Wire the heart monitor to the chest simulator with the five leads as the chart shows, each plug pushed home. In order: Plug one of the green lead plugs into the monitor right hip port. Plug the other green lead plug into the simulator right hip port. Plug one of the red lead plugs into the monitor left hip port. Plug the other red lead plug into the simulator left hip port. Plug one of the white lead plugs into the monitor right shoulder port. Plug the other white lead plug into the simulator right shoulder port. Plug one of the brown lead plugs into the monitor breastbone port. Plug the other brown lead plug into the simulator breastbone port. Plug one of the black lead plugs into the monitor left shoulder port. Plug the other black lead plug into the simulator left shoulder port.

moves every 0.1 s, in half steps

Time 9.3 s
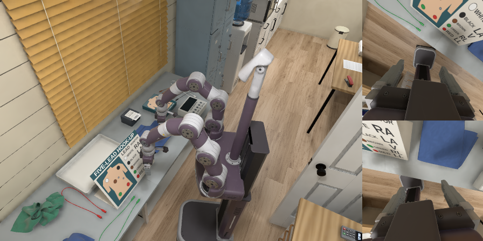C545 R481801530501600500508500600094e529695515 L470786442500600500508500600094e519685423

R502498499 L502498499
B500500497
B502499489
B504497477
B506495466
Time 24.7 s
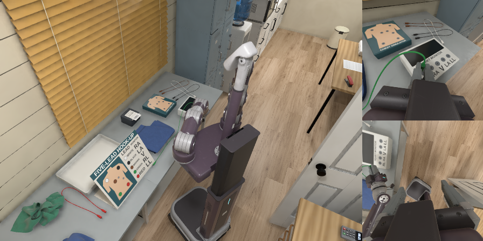C545 R611775594504599515600497493094e592679529 L540836625473551581595502531010e540755534

L509542515504508498500
L505528507
L502516501
hold
hold
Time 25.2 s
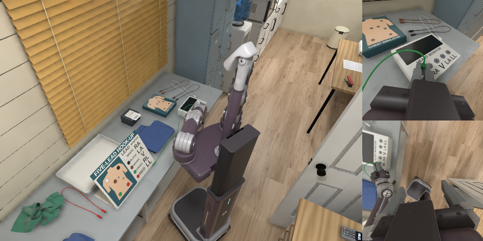C545 R611775594504599515600497493094e592679529 L541843628476550583596501527010e540765534

hold
hold
hold
L499496494
hold
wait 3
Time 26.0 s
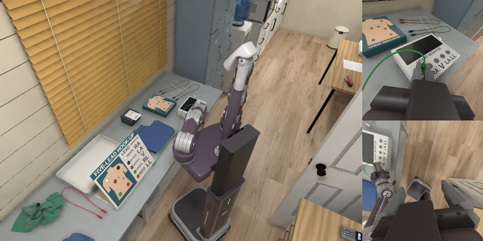C545 R611775594504599514600497493094e592679529 L541843627476550583596501527010e540764534

L502500501
L502504501
L501506498
L500508497
L500510497
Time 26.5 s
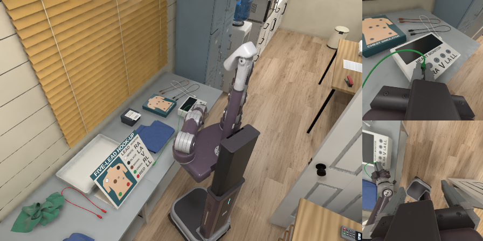C545 R611775594504599514600497493094e592679529 L541844628476550583596501527010e540766533

L500510497
L500510497
L498512496
L498514496
L498516496
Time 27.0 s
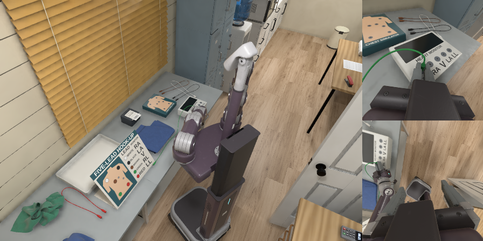C545 R611775593504599515600497493094e592679529 L541847628476549583596500528010e540770533

L498516496
L498520496
L498524496
L498528496
L498528496
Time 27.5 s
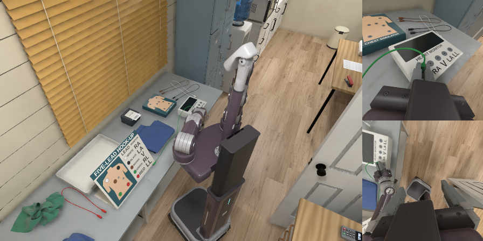C545 R611775593504599515600497493094e592679529 L541848628475548584596500528010e540773532

L497500500498500499500
L498500499496502499500
hold
hold
hold
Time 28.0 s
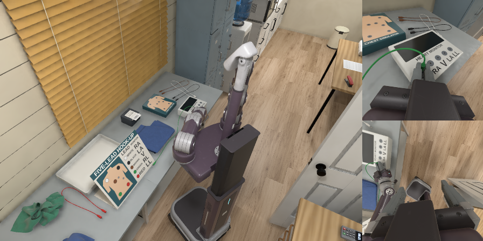C545 R611775594504599515600497493094e592679529 L541848628476549584596501527010e540772533

hold
L498500496498500499500
hold
hold
hold
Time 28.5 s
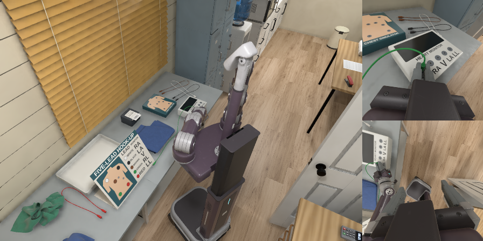C545 R611775594504599514600497493094e592679529 L541848628476549584596500527010e539771533

hold
L498500496497500500510
L498500496497500500508
L501494496
L504480483
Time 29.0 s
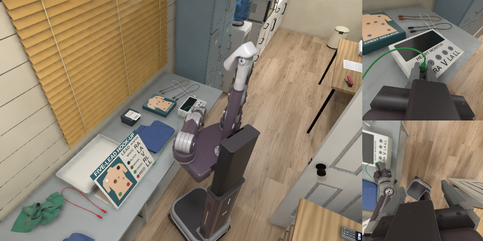C545 R611775594504599514600497493094e592679529 L541848628476550583596501527018e539771533

L510462465
L513440449
L513422439500498500510
L500402439498492499500
L483390441497488498500
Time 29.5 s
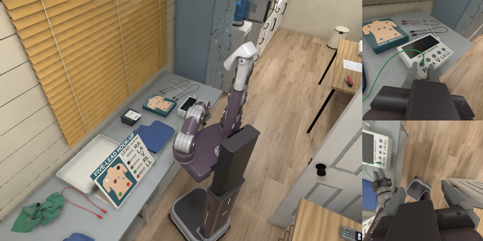C545 R611775594504599514600497493094e592679529 L544832615476551583596500528028e543747529

L459390439497484498500
L441402433497480498500
Re502502501 L426416426495476496500e475396464
L417422418495474496500
L413432413495472496500
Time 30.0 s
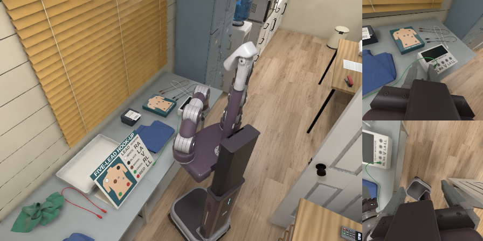C545 R611775594504599514600497493094e592680529 L528807596464554576590497544028e537717519

L413438410495470496500
L410440408495468496500
L408444406497466498500
L408444406497464498500
L408446406496464499500
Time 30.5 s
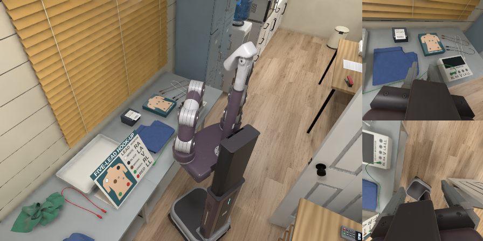C545 R611775594504599514600497493094e592680529 L505792572448559562575495566028e527698504

L408448406497464500500
L408448406498462499500
Re500502500 L408448406500460500500e470456445
L408450403499460502500e473462445
Re500502500 L407450402500460503500e472466442
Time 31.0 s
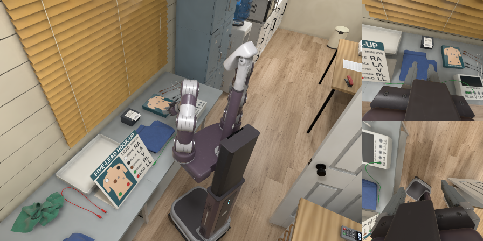C545 R611775593504599514600497493094e592680529 L481779548432560542550495587028e518686487

L407450405502460504500
L407450405502460504500
L408450403501462506500
L408450403502462507500
L410450405504464508500
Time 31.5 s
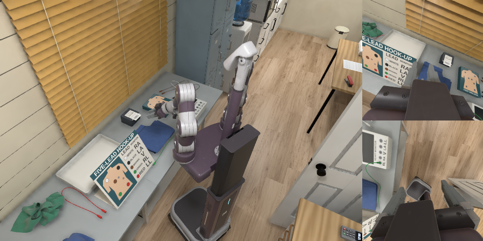C545 R611775593504599514600497493094e592680529 L457766523420557519519494598028e513680470

L411450406504466508500
L411450406502466510500
L410452405502468510500
L410452405502470510500
L411452403502472510500
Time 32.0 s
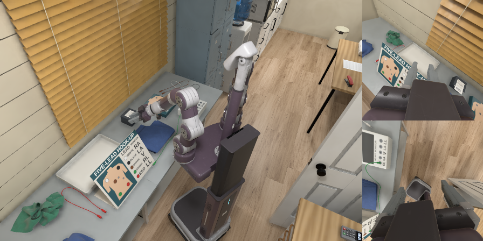C545 R611775593504599515600497493094e592680529 L434754499414552498492491599028e515679461

L411454403502474510500
L411456403502476510500
L411460403501478508500
L414464408501482508500
L423470418502486507500
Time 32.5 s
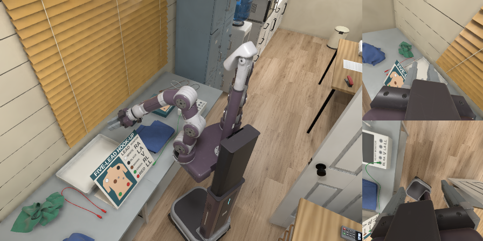C545 R611775593504599515600497493094e592680529 L410744475413546482474488596028e512679461

L438478430501490506500
L451486443
L466490460
L478492473
L488494486
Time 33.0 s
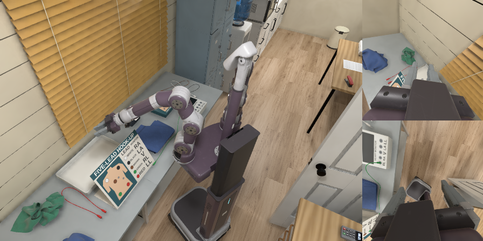C545 R611775593504599515600497493094e592680529 L398741462413545479470487594028e506680462

hold
hold
hold
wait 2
L502500501
hold
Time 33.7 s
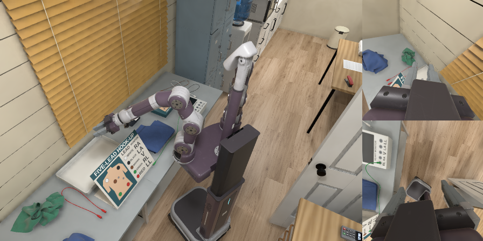C545 R611775593504599515600497493094e592680529 L398741461413544478470487594028e506680462

hold
L500500500
hold
R500496500500500500460
R496476502500500500460
R485458509500500503465e493490489
R453476529501500508500
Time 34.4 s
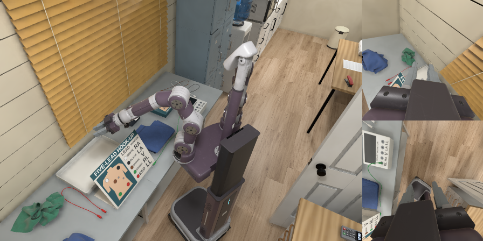C545 R610770594504599515600497493038e592679528 L398741462413544478470487594028e505680462

R422506550499502514500
R398532560498502516500
R384544558496504517500
R377550548496504517500
R373552537496504517500
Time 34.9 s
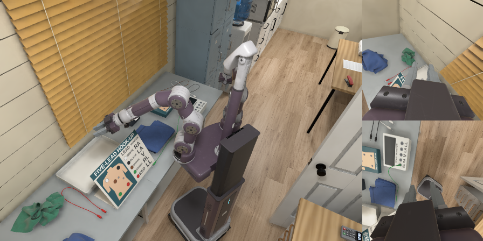C545 R584778608492599512599509490038e589682543 L398741462413544478470487594028e505680462

R372554523493504518500
R372554513493504518500
R371556504493504515500
R371558494492504514500
R373558483490504512500
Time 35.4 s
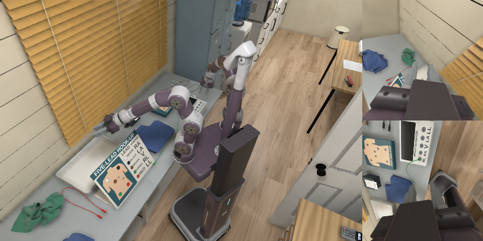C545 R550793611481598505597520485038e577691558 L398741462413544478470487594028e505679462

R375558474488506511500
R377558465490506510500
R381558456488506508500
R384558446488506508500
R386558437487506507500
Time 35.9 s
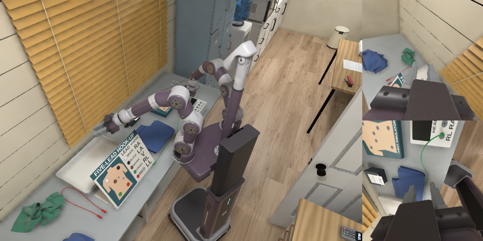C545 R518809602475597495595523477038e559703564 L398741462413544478470487594028e505679462

R394556428486506504500
R398556419486506504500
R405554411488506503500
R415554404486506502500
R424556396486508499500
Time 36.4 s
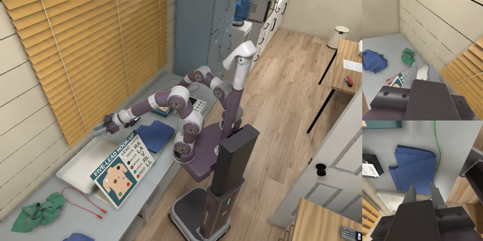C545 R491824581474595485593520470038e541715560 L397741462413544478470487594028e505679462

R431558391487508497500e431542468 Le500502500
R440558386487508497500
R451558382487508497500
R462558378488506496500
R472560375489506494500
